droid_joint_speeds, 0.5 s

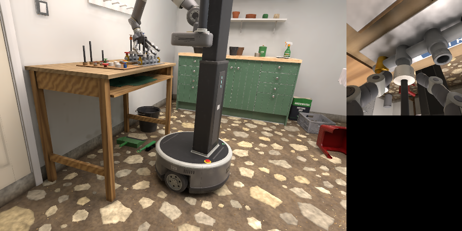R joints -19 45 -28 100 2 86 67, 489 23 931, -47 16 -87, -41 -91 5, 42, tips 0 -34 176, 30 122 160, 0 32 178, -30 124 157. Torso joints 802. Base. Camera -606 1357 999, 48 -81 -32, -85 -52 5

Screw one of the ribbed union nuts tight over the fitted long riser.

[0.00, 0.00, 0.00, 0.00, 0.00, 0.00, -0.01, 0.78, 0.000, 0.008, 0.000, 0.000, -0.001, 0.000, 0.000, -0.010, 0.000, 0.000, 0.000, 0.000, 0.000, 0.000, 0.000, 0.000]
